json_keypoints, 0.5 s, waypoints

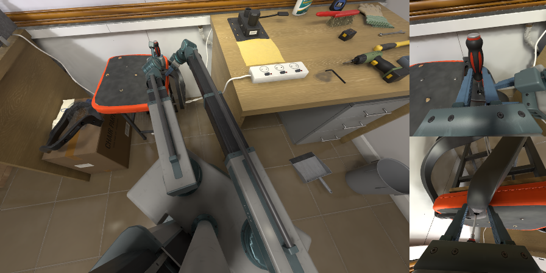R 508 692 592, -20 63 -75, -94 -35 -4, 47. L 496 728 683, 69 62 -36, 67 -74 0, 20. Camera 11 39 1211, 36 27 -89, 59 -81 0
{"right": {"points": [532.1, 615.9, 681.2, 538.9, 703.7, 593.0, 476.3, 680.5, 590.4]}, "left": {"points": [412.6, 653.5, 726.3, 509.0, 713.6, 682.8, 482.1, 743.3, 682.7]}}

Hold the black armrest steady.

{"right": {"points": [532.6, 615.5, 680.3, 536.2, 702.0, 592.3, 481.7, 682.8, 590.2]}, "left": {"points": [390.4, 691.5, 724.5, 499.1, 718.9, 680.7, 492.5, 737.8, 680.7]}}
